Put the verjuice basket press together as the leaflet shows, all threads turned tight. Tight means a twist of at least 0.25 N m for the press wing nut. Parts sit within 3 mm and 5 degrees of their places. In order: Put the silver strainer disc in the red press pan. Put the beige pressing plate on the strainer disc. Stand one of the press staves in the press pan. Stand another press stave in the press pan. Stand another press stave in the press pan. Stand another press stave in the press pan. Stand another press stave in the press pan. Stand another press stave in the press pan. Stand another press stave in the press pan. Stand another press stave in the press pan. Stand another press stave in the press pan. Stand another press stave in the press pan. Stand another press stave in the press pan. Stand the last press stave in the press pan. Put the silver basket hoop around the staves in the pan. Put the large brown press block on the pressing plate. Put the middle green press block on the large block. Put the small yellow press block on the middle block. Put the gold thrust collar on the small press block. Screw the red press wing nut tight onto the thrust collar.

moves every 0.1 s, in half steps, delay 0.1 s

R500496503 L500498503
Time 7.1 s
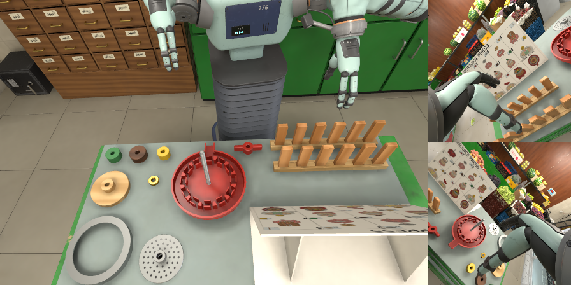C553 R470578372500600500509500400081t513490603i520589604m505590605e412549443 L563604362500600500491500600081t513510603i520411604m505410605e624584417

hold
Li501500500
Lm501500500
Li502500500m502500500
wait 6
Ri501500500
Rm501500500
Ri502500500m502500500
hold
hold
hold
hold
hold
B501497500
B503488502
B506475504
R488502499 B509464505
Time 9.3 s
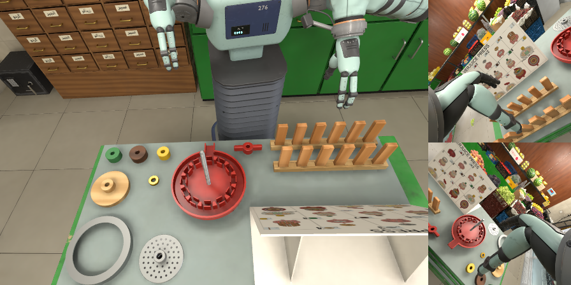C553 R470577372500600500509500400081t513490603i520589604m505590605e410549442 L562604361500600500491500600081t513510603i520411604m505410605e622584417

B512454506
L488496499 B514447507
B515442508
B515440509
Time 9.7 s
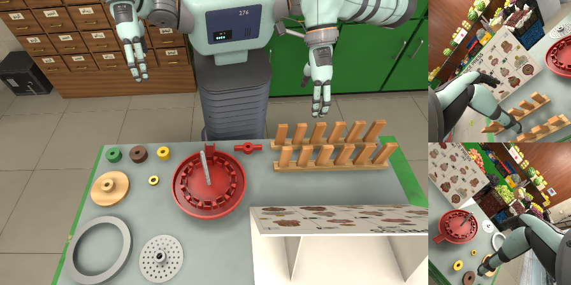C553 R452578363500600500511500401081t513490603i520589604m505590605e392549433 L544604355500600500489500599081t513510603i520411604m505410605e604584412

B516440509
B515443508
B513448507
B511456506
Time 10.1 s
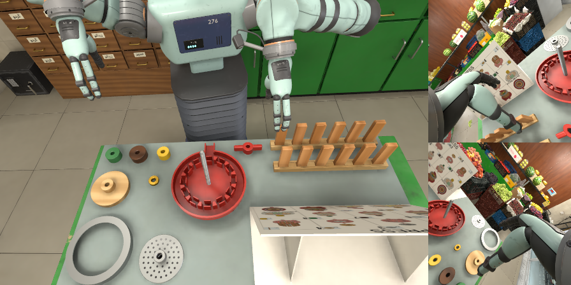C553 R430578353500600500513500401081t513490603i520589604m505590605e369549420 L522603347500600500487500599081t513510603i520411604m505410605e581584405

B509465505
B506476504
B503489502
hold
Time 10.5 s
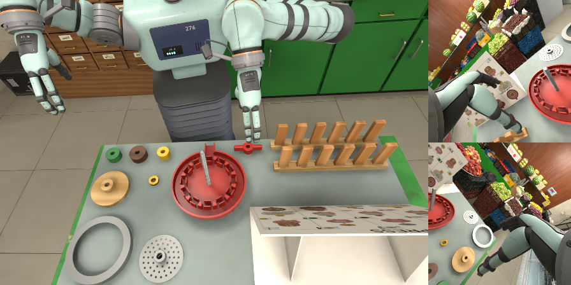C553 R415578345500600500515500401081t513490603i520589604m505590605e354549412 L508604341500600500485500599081t513510603i520411604m505410605e567584401

hold
hold
hold
hold
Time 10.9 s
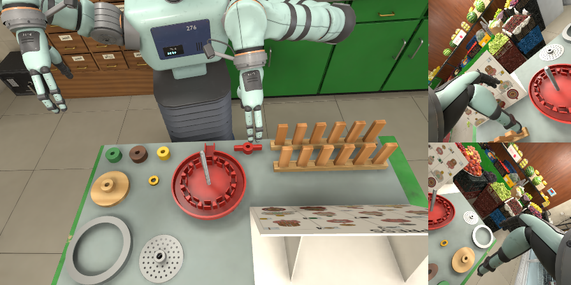C553 R418577346500600500515500401081t513490603i520589604m505590605e354549412 L510604341500600500485500599081t513510603i520411604m505410605e567584401

hold
hold
hold
hold
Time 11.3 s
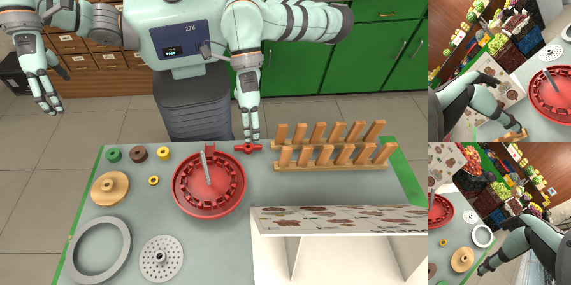C553 R416578345500600500515500401081t513490603i520589604m505590605e354549412 L509604341500600500485500599081t513510603i520411604m505410605e567584400

R510508487t500501500i500497501m500499500 L513506513t500499500i500503501m500501500
R519522466500502497500t500506501i500491501m500493500 L524518524500502500500t500494501i500509501m500507500
R535540443501506493500t500511501i500486501m500488500 L543534539500506500500t500489501i500514501m500512500
R548552423500512490500t500515501i500488500m500488500 L560546553500510500500t500485501i500512500m500512500
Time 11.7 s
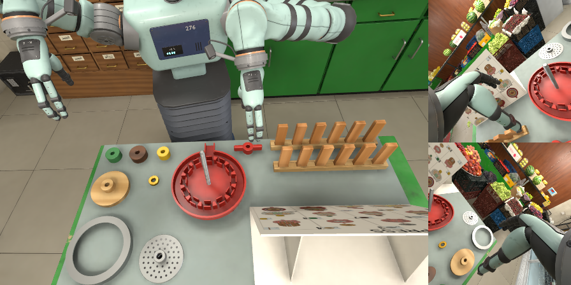C553 R419581340502600501514500401079t513493604i520583606m505586605e358549407 L513607344500600500486500599079t513507604i520417606m505414605e573587405

R554558413500514487500t500513500i500490500m500488500 L571552561500512500500t500487500i500510500m500512500
R552560411500514484500t500510500i500496500m500489500 L573554565502512501500t500488500i500511500m500512500
R551562413498516483500i500495500m500495500 L570556566502512501500t500488500i500512500m500512500
R548562413498516483500t500501500i500501500m500499500 L564558564500512500500t500487500i500511500m500512500e552530599
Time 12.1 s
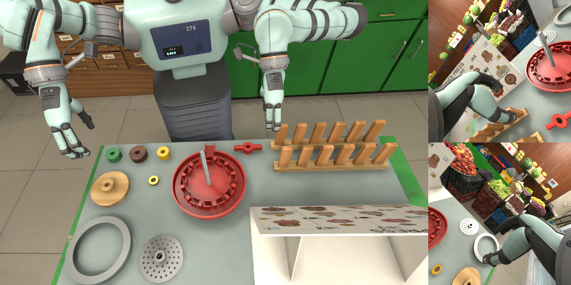C553 R430593323510599502505501400053t513507604i520572606m505573605e367550395 L526617356500600499494501600052t513493604i520429606m505427605e585593419

R548564413498516483500t500508500i500496500m500498500e565536434 L553558552501510498500t500499500i500500499m500503500
R547570415495516483500t500501500i500498500 L539558538501508498500t501489498i500505499m500505499
R543578419495516483500t500507500i500496500m500496500 L522548520t500500499i500503500m500502500
R539588429495516483500t500498500i500499500m500499500 L507534508t500497500m500505500
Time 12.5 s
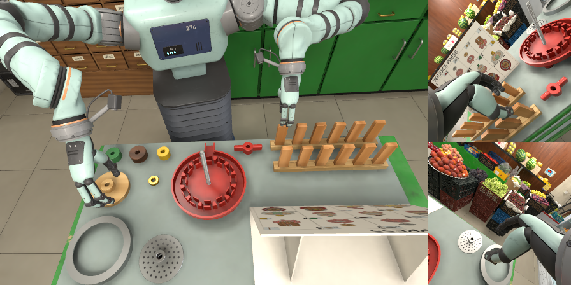C553 R441608304522598500493501400045t513512605i520569606m505570605e381558381 L538631367500600499502501600035t513484604i520437605m505436605e594597439

R530598440495518483500 L500514503t500496500m500503500
R523606452495518483500i500501500 Lt501479495i499509498m500510497
R519610466494516482500 Lt500499500i500501500m500501500
R513612477492516484500 Lt501491498i500506499m500506499
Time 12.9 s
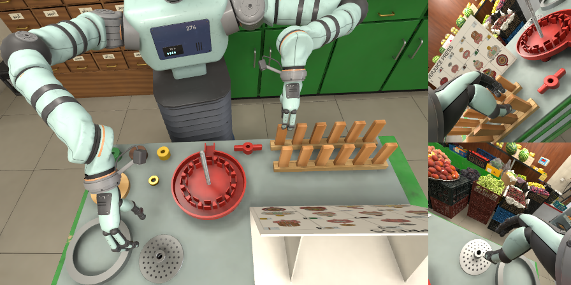C553 R449630290533594495481501402045t513511605i520568606m505568605e391573371 L539636367500600500502500600021t513476604i520442605m505442605e595599441

R506600487494512488500 Lt499510503i501496501m500497502
R502584494498506493500 Lt499507502
R500558500498504496500
R499532502 Lm500498500
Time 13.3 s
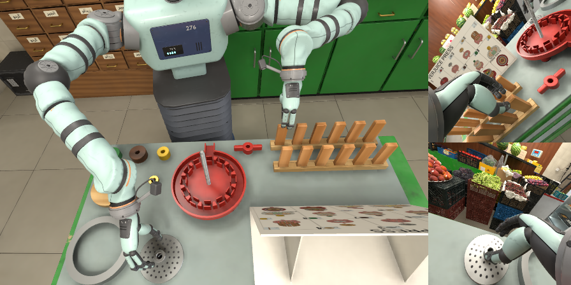C553 R452652286540591490473501404046t513510605i520569606m505568605e395587367 L539636368500600500502500600020t513476604i520443605m505444605e595599441

R498512503 Lt500501500
hold
hold
hold
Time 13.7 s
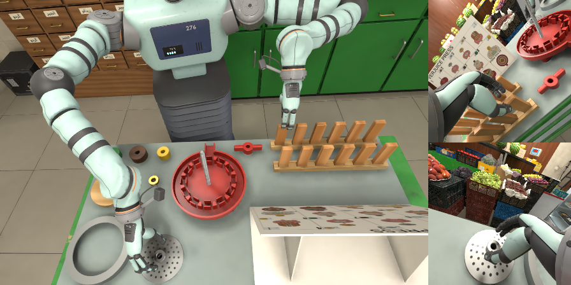C553 R452657286541591488472500404046t513510605i520569606m505568605e395590367 L539635368500600500502500600025t512479605i520442605m505442605e595598441

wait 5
R496494505 L498494503
L496494505
hold
hold
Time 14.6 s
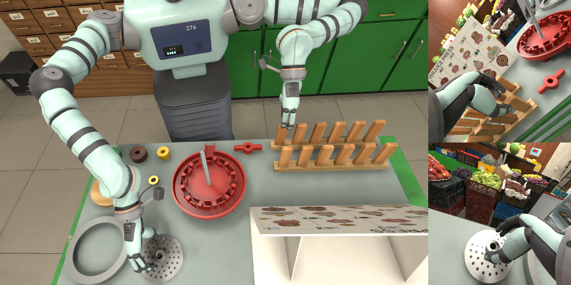C553 R451656286541591488472500404046t513510605i520569606m505568605e395589367 L539635368500600500502500600025t512479605i520442605m505442605e595598441

R498508503
R496520505t500503500i500497500m500497500
R496524505t500505500i500495500m500495500
R498520503m500495500
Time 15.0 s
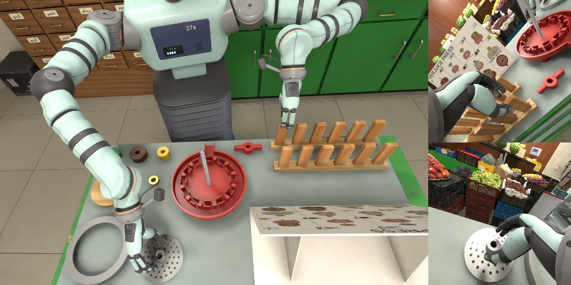C553 R451659286541591488472500404045t513511605i520568606m505568605e395591367 L539635368500600500502500600025t512479605i520442605m505442605e595598441

R498512503t500505500i500495500m500495500
Rt500504500i500494500m500495500
Rt500504500i500494500m500495500
Rt500504500i500494500m500495500
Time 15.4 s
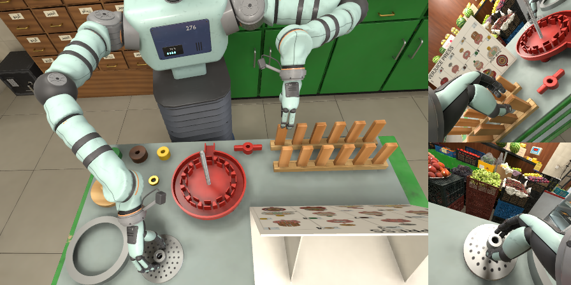C553 R451662286541591488472500404032t513517605i520561606m505561605e395593366 L539635368500600500502500600025t512479605i520442605m505442605e595598441

Rt500504500i500499500m500495500
Rt500505500m500495500
Rt500501500i500498500m500499500
Rt500506499i500494499m500497499
Rt501512497i499491498m500494497
Rt501517495i499490497m500492496
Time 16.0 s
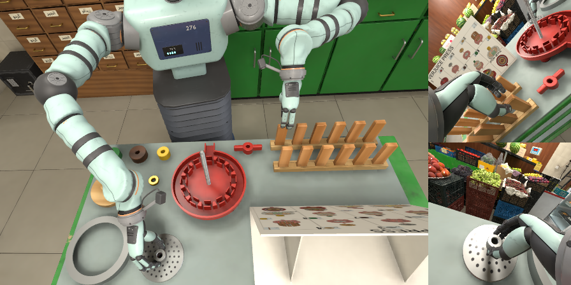C553 R451662286541591488472500404025t513520605i520557606m505557606e395593366 L539635368500600500502500600025t512479605i520442605m505442605e595598441

Rt501512497i499494498m500495498
R499494502
R499480502t501511497i499495499
R499460504499498502500
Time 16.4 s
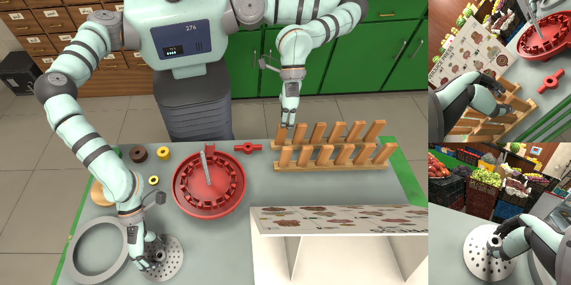C553 R451662286541591488472500404023t513521605i520557605m505556605e395593366 L539635368500600500502500600025t512479605i520442605m505442605e595598441

R499428507500494500500 L499496502
R501398508500488500500i499494498
R509384517500482500500t501513497i499493498m500494498
R515380527500480500500t501515496i499492498m500493497
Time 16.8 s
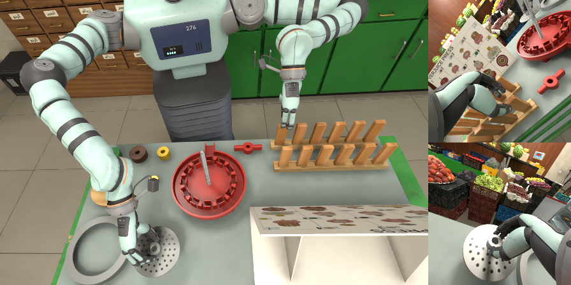C553 R452645287541591491478500402023t513521604i520557605m505556605e393585368 L539635368500600500502500600025t512479605i520442605m505442605e595598441

R523384541500478500500
R535392553501476498500
R544410568501476498500t501516496
R552424582500476500500e494454521
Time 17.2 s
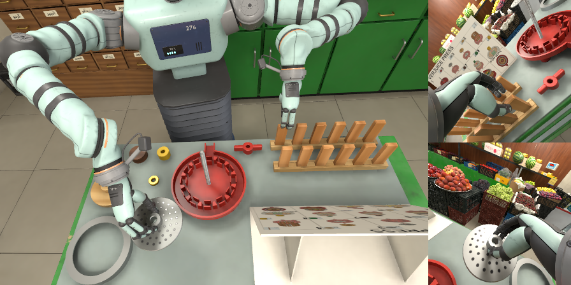C553 R458621296542591498495500400023t513521604i520556605m506556605e388572372 L539635368500600500502500600025t512479605i520442605m505442605e595598441

R561438591500476500500e504456518
R562450595500476500500
R564456596501476498500
R562462595501478498500
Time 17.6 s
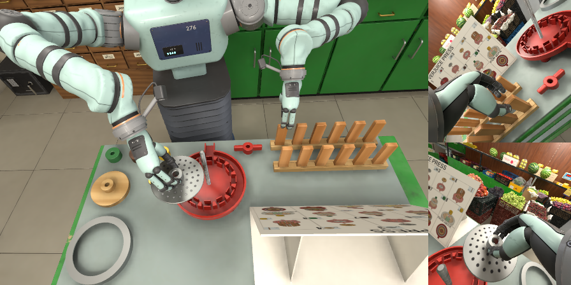C553 R471609316542591505513499401023t513521604i520557605m506556605e387562377 L539635368500600500502500600025t512479605i520442605m505442605e595598441

R552482582500484500500
R540506562502490501500
R523518536503494500500
R506520512
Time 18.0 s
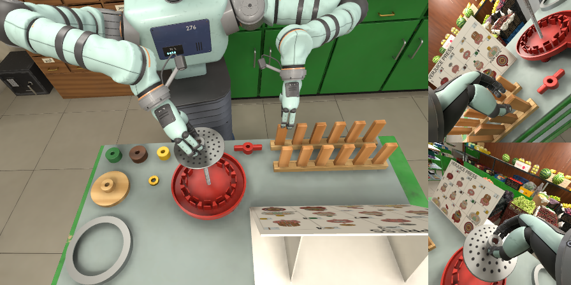C553 R482608332540591509523500403023t513521604i520557605m506556605e390557379 L539635368500600500502500600025t512479605i520442605m505442605e595598441

R498512503
hold
hold
hold
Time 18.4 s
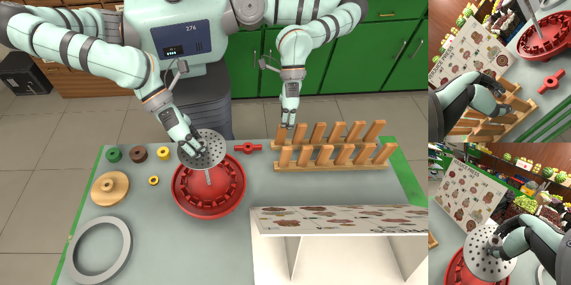C553 R482610332541591510524500403023t513521604i520557605m506556605e390558378 L539635368500600500502500600025t512479605i520442605m505442605e595598441

hold
hold
R498498503
hold
hold
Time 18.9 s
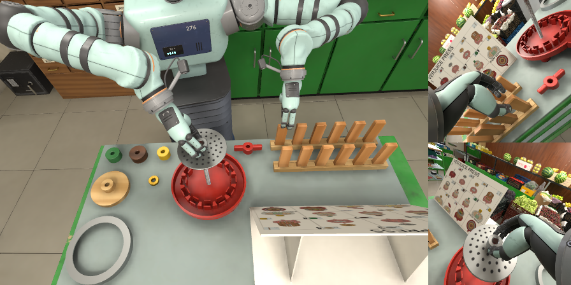C553 R482611333541591510524500403023t513521604i520557605m506556605e390558378 L539635368500600500502500600025t512479605i520442605m505442605e595598441

hold
R497502500499500502500
R497510500500500503500
R497516500
R498518503
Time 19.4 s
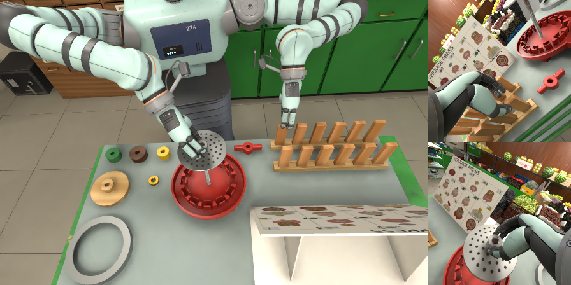C553 R482612332540591510524501403023t513521604i520557605m506556605e390559378 L539635368500600500502500600025t512479605i520442605m505442605e595598441

R498522503
R498528503t502516496m499493498
R498544503
R498562503
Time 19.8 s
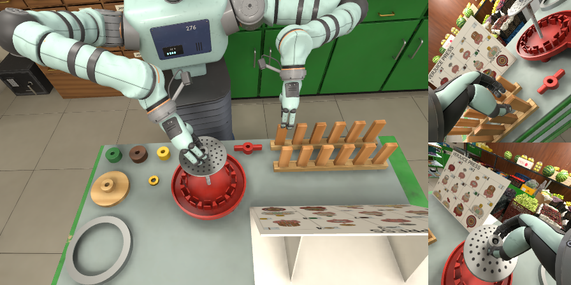C553 R482621332540591510524501403022t513522604i520557605m505556605e391562376 L539635368500600500502500600025t512479605i520442605m505442605e595598441

R499568502e510528485
R499570502e516532482
R498568503e506540482
R498568503
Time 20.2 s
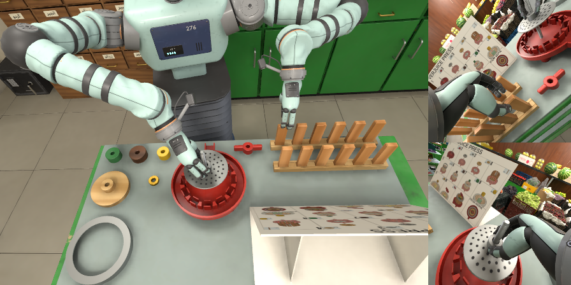C553 R482635332540591510524501403022t513522604i520557605m505556605e393567373 L539635368500600500502500600025t512479605i520442605m505442605e595598441

R498570503
R498564503
R498550503500500500500
R499532502
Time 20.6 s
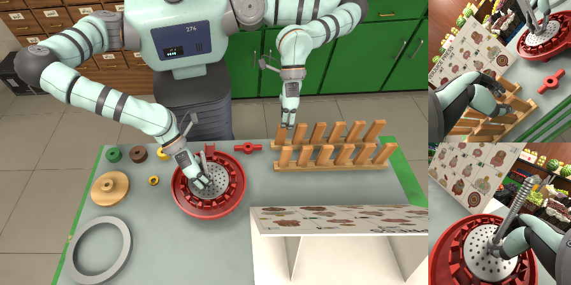C553 R482650332540591511524501403022t513522604i520557605m505557605e394577369 L539635368500600500502500600025t512479605i520442605m505442605e595599441

R498514503
R498502503
hold
hold
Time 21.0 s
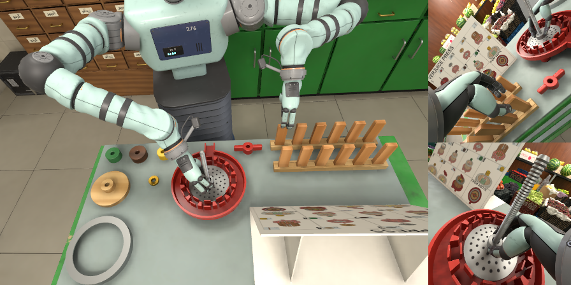C553 R482653332540591510524501403022t514522604i520557605m505556605e394581368 L539635368500600500502500600025t512479605i520442605m505442605e595599441

Rt501511497i499494498m500494498
R499496502t500504499i500498499m500498499
Rt500499500i500501500m500501500
Rt500499500i500502500m500502500
Rt500499500i500502500m500502500
R498494503t500498500i500503500m500503500
R498480503t500494500i500505500m500505500
R496464502t500497500i500503500m500503500
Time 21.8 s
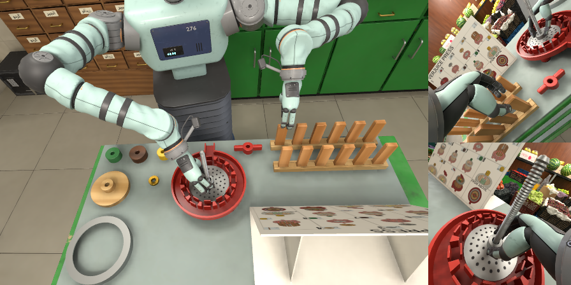C553 R482653332539591511524501403027t513519605i521559605m505559605e394581368 L539635368500600500502500600025t512479605i520442605m505442605e595599441

R483444502t500493500i500507500m500507500
R465432503500502500500t500490500i500511500m501511500
R428450507500506500500t500490500
R394478508500510500500
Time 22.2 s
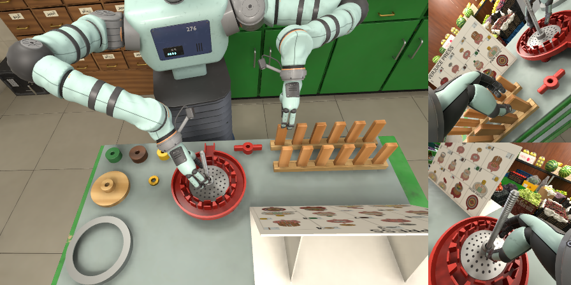C553 R477641332540591510522501403046t513510605i521569605m505569605e386572373 L539635368500600500502500600025t512479605i520442605m505442605e595599441

R380496507500512500500i499502500e408492539
R377506507500512500500e408500545
R377510507500512500500e412506550
R377512507500512500500e414510557
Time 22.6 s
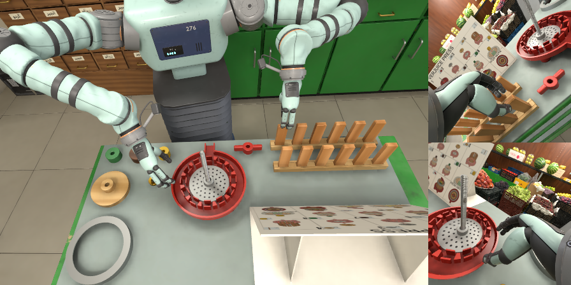C553 R454640333541591506515500401055t513506605i520573605m505573605e370571380 L539635368500600500502500600025t512479605i520442605m505442605e595598441

R379510509500512500500e422508563
R379510509500512500500e428508568
R381512508500512500500e435512569
R384518508500512500500e445514566
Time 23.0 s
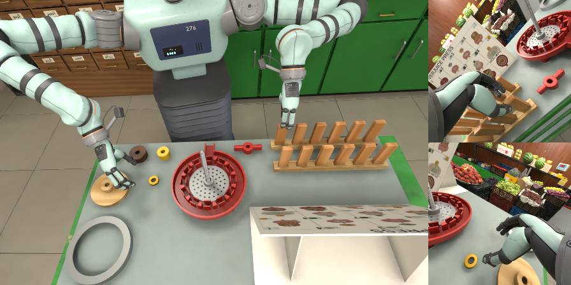C553 R424643334542591501504500400055t513506605i520573605m505573605e348574399 L539635368500600500502500600025t512479605i520442605m505442605e595598441

R407528508500510500500e467514545
R435536505500506500500
R466534501
R489524501
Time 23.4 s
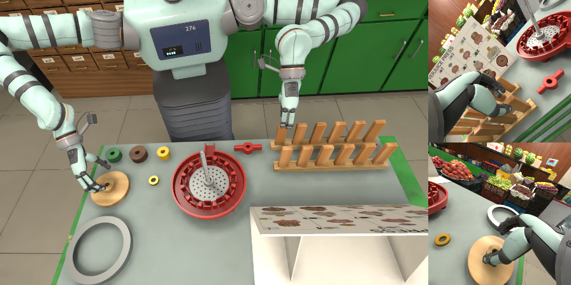C553 R407649335543590499499499400055t513506605i520573605m505573605e342576406 L538635368500600500502500600025t512479605i520442605m505442605e595599441

R499512502
hold
hold
hold
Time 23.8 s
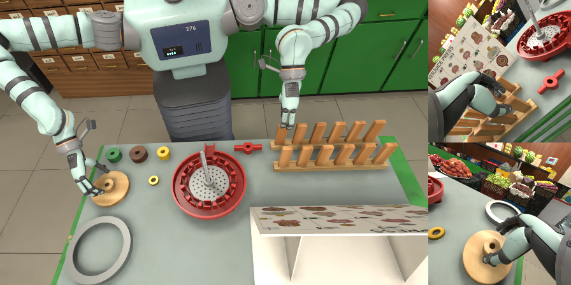C553 R406653335542591499498500400055t513506605i520573605m505573605e342577405 L539635368500600500502500600025t512479605i520442605m505442605e595599441

hold
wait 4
R503498502
hold
hold
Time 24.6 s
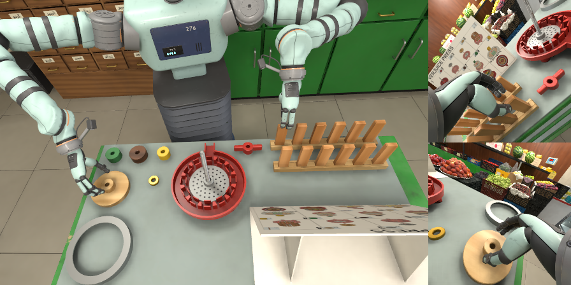C553 R406653335542591499498500400055t513506605i520573605m505573605e342577405 L539635368500600500502500600025t512479605i520442605m505442605e595599441

hold
R500508503
R502520504t500503500i500497500m500497500
R502526501t500505500i500495500m500495500
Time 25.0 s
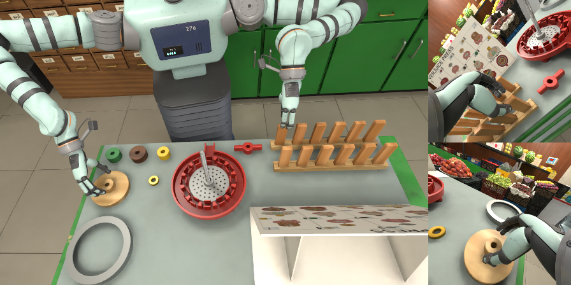C553 R406655335542591499498500400055t513506605i520573605m505573605e342578405 L539635368500600500502500600025t512479605i520442605m505442605e595599441

R502524501
R500512503t500504500i500495500m500495500
R500500503500502500500t499504500i500495500m500495500
Rt499504500i500495500m500495500
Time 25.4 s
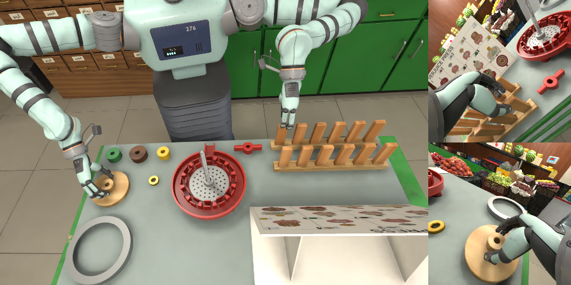C553 R406659335542591499498500400044t513510605i520567605m505567605e343580403 L539635368500600500502500600025t512479605i520442605m505442605e595599441

Rt500504500i500495500m500495500
Rt500504500i500495500m500495500
Rt500504500i500495500m500501500
Rt500504500i500495500m500501500
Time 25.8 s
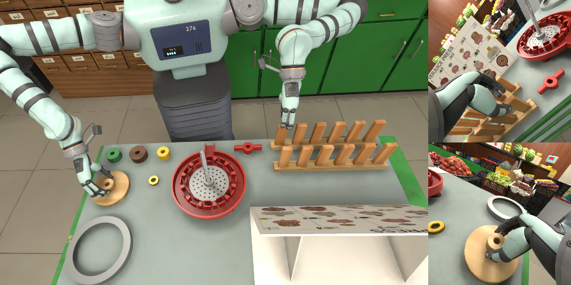C553 R407659335542591499497500400034t513515605i520561605m505562605e343581403 L539635368500600500502500600025t512479605i520442605m505442605e595599441

Rt500499500i500495500
Rt500504499i500498499m500497499
Rt500509498i500496499m500494499
Rt501511498
R499494502t501511498i499495499
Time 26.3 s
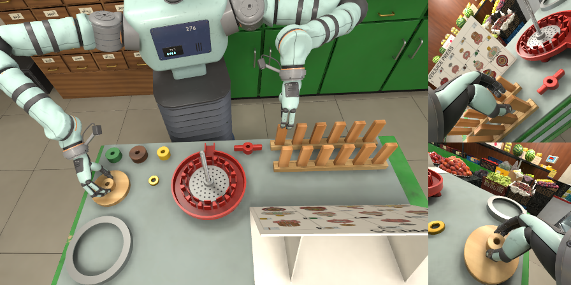C553 R407659335542591499497500400032t513516604i520559605m505562605e343581403 L539635368500600500502500600025t512479605i520442605m505442605e595599441

R499482502m500495499
R502464501t501511498i499494499m500494499
R512436501500498500500m500493498
R524410501500494500500t501512498i500494499
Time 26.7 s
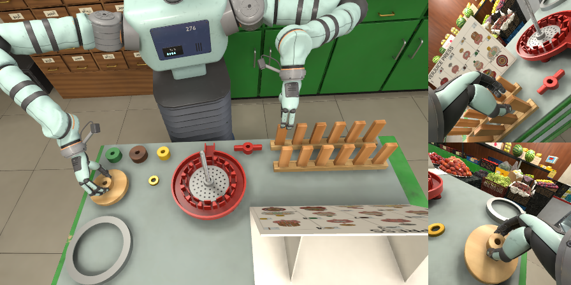C553 R406656335542591499497500400030t513518604i520559605m506561605e342579404 L538635368500600500502500600025t512479605i520442605m505442605e595599441

R546400500500492500500t501514498i499493499m499492498
R567402499500490500500t501515497i499493498e525460484
R584412497500490500500t501516496i499492498m499491497
R592422496500490500500
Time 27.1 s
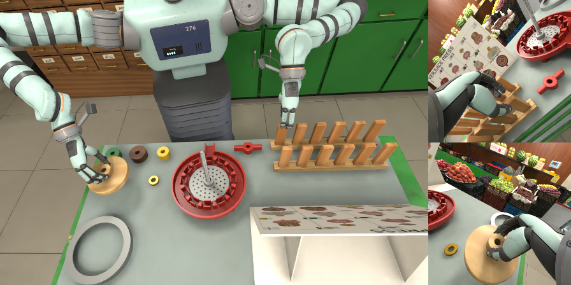C553 R416636335542591501503500400029t513518605i520558605m505561605e345571405 L538635368500600500502500600025t512479605i520442605m505442605e595599441

R599432497500490500500
R604438498498490499500
R606442497498490499500e571462452
R606442497498490499500e579462455
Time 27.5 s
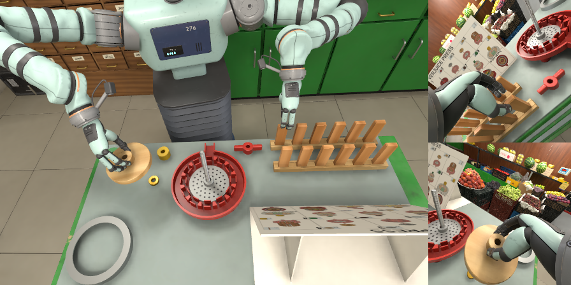C553 R440620334542591505511500401029t513518604i520557605m505560605e360561393 L539635368500600500502500600025t512479605i520442605m505442605e595599441

R606444497500490500500
R605446496500490500500
R605446496498490499500
R604452498500490497500
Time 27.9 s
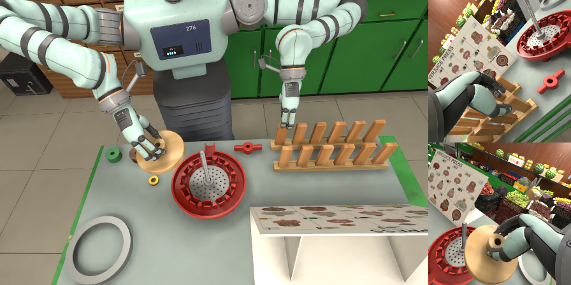C553 R461610333541591508518501402029t513518604i520557605m505560605e374555386 L539635368500600500502500600025t512479605i520442605m505442605e595599441

R585474499500494497500
R562498498498496499500
R533514500
R509518502
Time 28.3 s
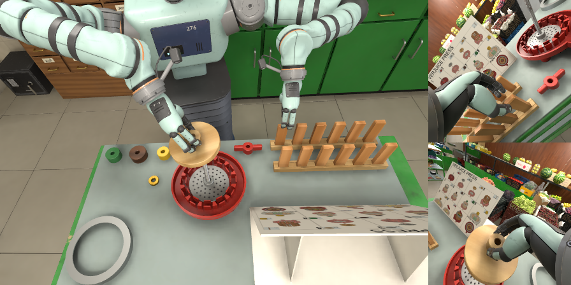C553 R481604332540591510524501403029t513518604i520557605m505560605e390554381 L539635368500600500502500600025t512479605i520442605m505442605e595598441

R496510502
hold
hold
hold
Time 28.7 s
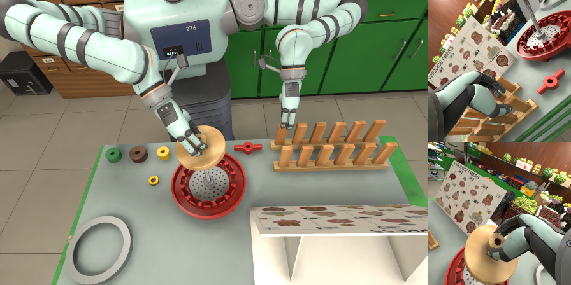C553 R482607332541591510524500403029t513518604i520557605m505560605e391555380 L539635368500600500502500600025t512479605i520442605m505442605e595598441

hold
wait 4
R496498502
hold
R496496502
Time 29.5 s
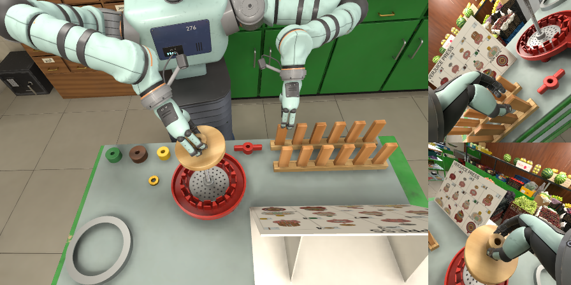C553 R482607332541591510524500403029t513518604i520557605m505560605e391555380 L539635368500600500502500600025t512479605i520442605m505442605e595598441

hold
hold
R500500503498500503500
R502502504497500508500
R503502502498500509500e522490502
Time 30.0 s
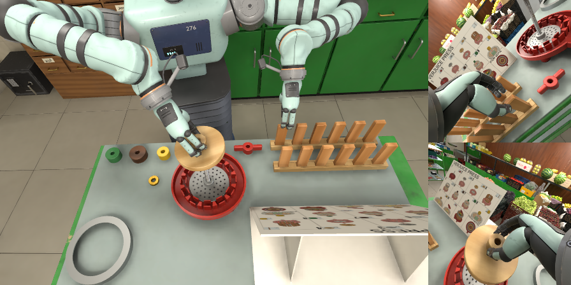C553 R482608332540591509524500403029t513518604i520557605m505560605e391555380 L539635368500600500502500600025t512479605i520442605m505442605e595598441

R503504502498500509500
R500510503
R498516503499500502500
R496524502
